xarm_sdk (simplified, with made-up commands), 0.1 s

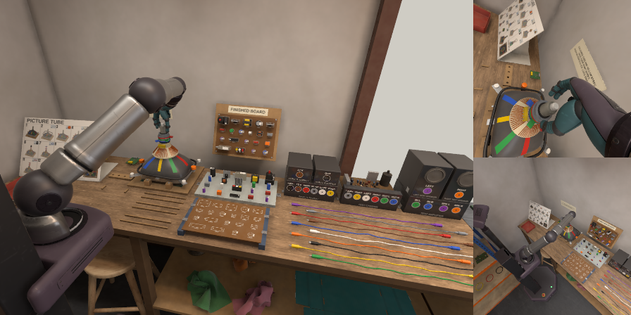R 687 3 277, 0 0 -100, 51 86 0, 57, tips 15 11 124, 24 83 126, 7 83 125, -10 40 66, -21 39 60. Base. Camera -336 -544 708, 87 16 -46, 20 -98 3
arm.set_servo_cartesian([686.7, 2.8, 276.6, 179.9, 0.1, 149.6])
arm.set_gripper_position(502)
arm.move_thumb(15.0, 11.3, 124.4)
arm.move_index(23.5, 82.7, 125.7)
arm.move_middle(6.7, 83.1, 125.1)
arm.move_ring(-9.9, 40.3, 66.4)
arm.move_little(-21.4, 39.3, 59.6)
base.move(0.0, 0.0, 0.0)

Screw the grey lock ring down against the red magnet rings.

arm.set_servo_cartesian([686.7, 2.0, 260.8, 179.9, 0.2, 149.6])
arm.move_thumb(15.1, 10.9, 124.4)
arm.move_index(23.5, 83.0, 125.7)
arm.move_middle(6.3, 82.5, 125.2)
arm.move_ring(-10.0, 40.3, 65.8)
arm.move_little(-20.9, 39.3, 59.5)
base.move(0.0, -0.1, 0.0)
